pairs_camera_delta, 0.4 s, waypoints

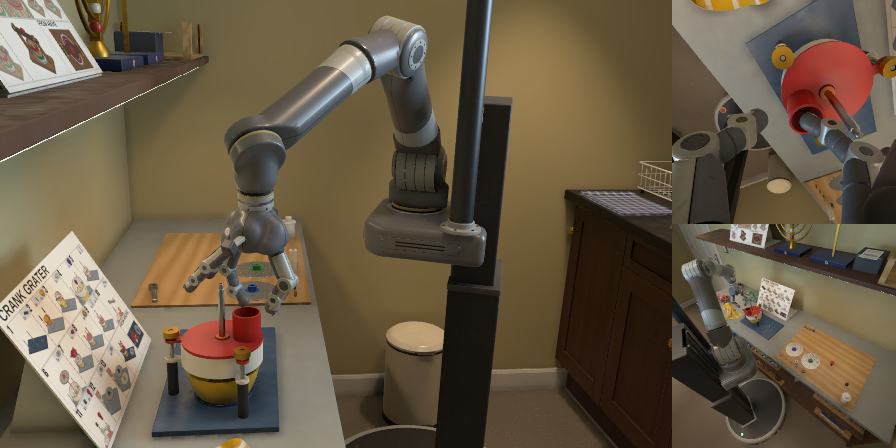R -141 133 1127, -4 93 38, -91 -19 37, 35, tips 0 -30 176, 30 121 160, 0 28 178, -30 122 160. Base. Camera 672, 3 -96 -28

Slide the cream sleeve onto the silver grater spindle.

position x=+19 y=-30 z=+162 rotation rx=-0.8 ry=+0.8 rz=-0.2 grip=+1 thumb thumb_x=+0 thumb_y=+0 thumb_z=+0 index index_x=+0 index_y=+3 index_z=-2 middle middle_x=+0 middle_y=+0 middle_z=+1 ring ring_x=+0 ring_y=+3 ring_z=-3 | base forward=+0 left=+0 turn_left=+0.0
